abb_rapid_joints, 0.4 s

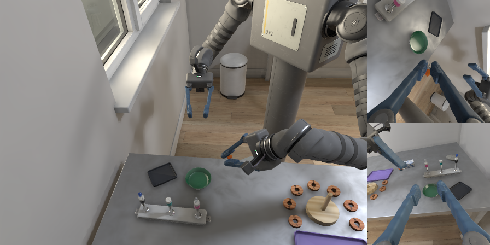R joints 22 26 -38 127 -164 63 -10, 516 29 989, 60 72 -35, 77 -64 0, 38. L joints 29 41 -11 103 -130 106 -5, 551 235 962, 24 -67 -70, -9 -73 67, 8. Camera 897 622 1583, -35 -65 -67, -83 54 -9
T_ROB_R: MoveAbsJ [22.2,25.6,-37.6,127.4,-164.3,63.3,-10.0], vmax, fine, tool0;
T_ROB_R: g_MoveTo 37.8;
T_ROB_L: MoveAbsJ [29.2,41.4,-11.2,102.9,-130.4,106.5,-5.0], vmax, fine, tool0;
T_ROB_L: g_MoveTo 7.7;

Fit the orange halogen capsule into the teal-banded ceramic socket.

T_ROB_R: MoveAbsJ [22.1,25.6,-37.6,127.3,-164.1,63.2,-10.1], vmax, fine, tool0;
T_ROB_L: MoveAbsJ [36.0,36.6,-13.1,94.1,-135.5,110.4,11.2], vmax, fine, tool0;
T_ROB_L: g_MoveTo 0.0;
